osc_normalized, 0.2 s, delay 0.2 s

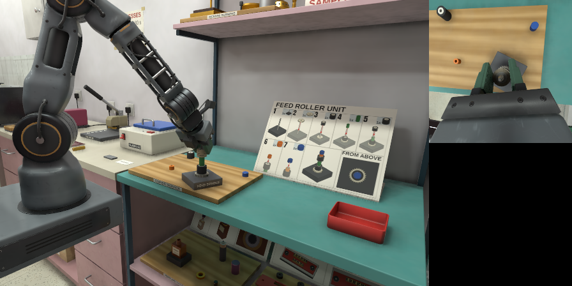R 446 -150 996, 64 14 -75, 22 -98 0, 31. Base. Camera -189 -694 1208, 77 60 -23, 62 -78 2

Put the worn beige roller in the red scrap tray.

[0.000, 0.000, 0.036, 0.000, 0.000, 0.000, 0.99, 0.000, 0.000, 0.000]
